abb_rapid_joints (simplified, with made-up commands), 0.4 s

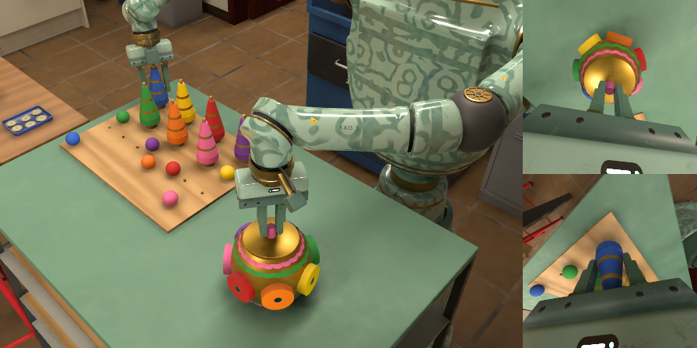R joints 55 93 -73 81 134 -75 -63, 343 -599 921, 11 23 -97, -90 44 0, 46. L joints 95 4 -91 56 124 -107 140, 572 23 1016, 1 -1 -100, 81 -59 1, 16. Torso joints 356. Base. Camera 1050 468 1700, -54 -53 -65, -69 72 -2
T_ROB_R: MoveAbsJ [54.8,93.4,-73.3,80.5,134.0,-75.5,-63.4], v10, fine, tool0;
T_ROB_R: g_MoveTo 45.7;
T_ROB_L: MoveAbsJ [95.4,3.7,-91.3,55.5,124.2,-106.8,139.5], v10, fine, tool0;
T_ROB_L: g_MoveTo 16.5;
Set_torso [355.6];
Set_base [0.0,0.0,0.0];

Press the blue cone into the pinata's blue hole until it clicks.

T_ROB_R: MoveAbsJ [56.4,95.9,-69.9,83.4,134.6,-80.8,-59.4], v100, fine, tool0;
T_ROB_R: g_MoveTo 43.0;
T_ROB_L: MoveAbsJ [94.7,3.6,-91.5,55.2,123.6,-106.3,139.1], v10, fine, tool0;
T_ROB_L: g_MoveTo 0.0;
Set_base [0.2,0.0,0.0];
